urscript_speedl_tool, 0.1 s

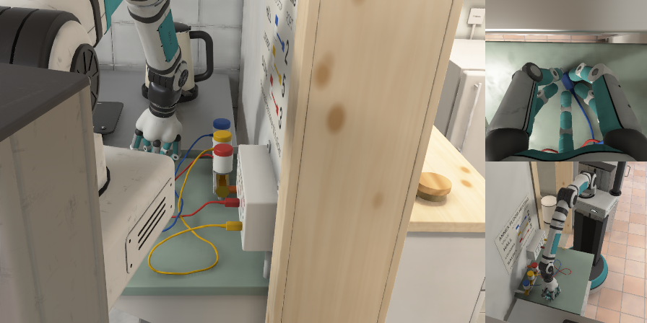R -181 601 1135, -17 96 20, 61 26 -74, 27, tips 0 -22 147, 20 -7 146, 13 18 147, -13 17 147, -20 -7 146. Base. Camera 625, 3 46 89, 100 -6 0

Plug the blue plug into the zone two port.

speedl(in_tool([0.001, 0.035, -0.052, 0.00, 0.00, 0.00]), a=5)
rq_move(211)
set_thumb([0.000, 0.000, 0.000])
set_index([0.000, 0.000, 0.000])
set_middle([0.000, 0.000, 0.000])
set_ring([0.000, 0.000, 0.000])
set_little([0.000, 0.000, 0.000])
set_base([0.000, 0.000, 0.00])
